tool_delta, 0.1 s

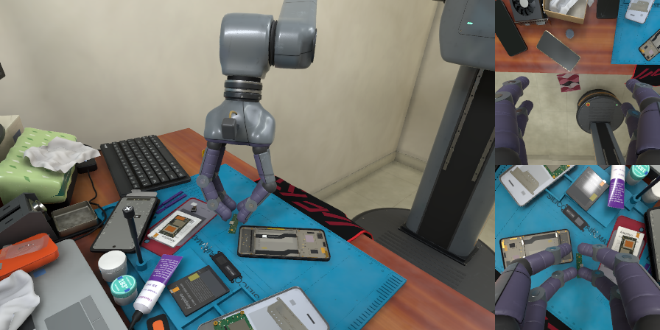R -12 329 440, -5 95 -30, -99 0 16, 9, tips 22 -18 175, 22 10 174, -22 10 174, -22 -10 174. L 352 136 245, 0 100 0, -64 0 77, 151, tips 22 88 176, 22 -88 176, -22 -88 176, -22 88 176. Camera 382, 1 49 87, 100 -3 0

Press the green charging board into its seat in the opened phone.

R500500500500500500491t500510497i500491496m500491496r500509496 L500500500
